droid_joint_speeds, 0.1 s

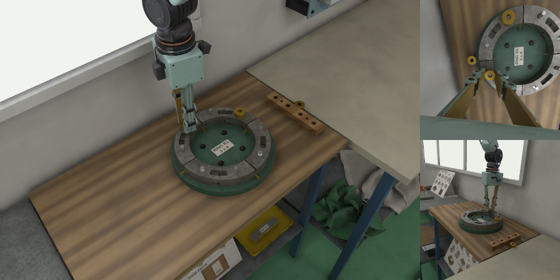R joints 79 47 96 0 37 -65, 181 -810 901, 0 0 -100, 26 97 0, 30. Torso joints 150. Base. Camera 554 -224 1585, -41 -53 -74, -76 65 -5

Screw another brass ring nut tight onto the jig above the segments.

[0.00, 0.00, 0.00, 0.01, -0.01, 1.53, 0.87, 0.000, 0.000, 0.000, 0.00]
